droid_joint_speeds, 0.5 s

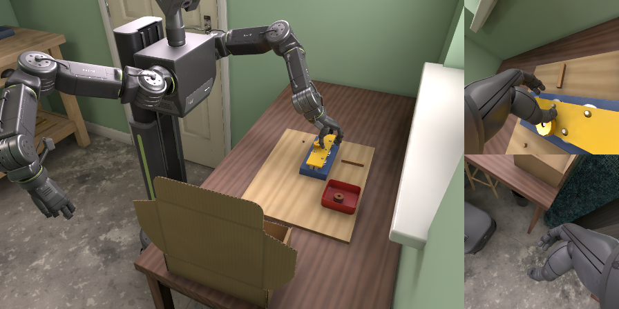R joints 58 138 -82 92 125 -77 -39, 73 -621 148, -48 23 -85, 86 -7 -50, 43, tips 13 11 104, 20 67 105, 5 67 105, -8 34 56, -18 33 50. L joints 107 0 -124 70 84 -78 115, 612 23 83, 0 0 -100, -71 -70 0, 43, tips 19 -17 104, 20 -72 105, 5 -72 105, -9 -34 55, -18 -33 50. Torso joints 649. Base. Camera 771 -989 770, -37 71 -60, 90 44 -3

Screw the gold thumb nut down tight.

[0.00, 0.00, 0.00, 0.01, 0.00, 0.01, 0.01, 0.46, 0.000, 0.000, 0.000, 0.000, 0.000, 0.000, 0.000, 0.000, 0.000, 0.000, 0.000, 0.000, 0.000, 0.000, 0.000, 0.12, 0.02, -0.13, 0.21, 0.13, 0.01, 0.24, 0.27, -0.012, 0.012, -0.001, 0.000, 0.000, 0.000, 0.000, 0.000, 0.000, 0.000, 0.000, 0.000, 0.000, 0.000, 0.000, 0.002, 0.000, 0.000, -0.002]
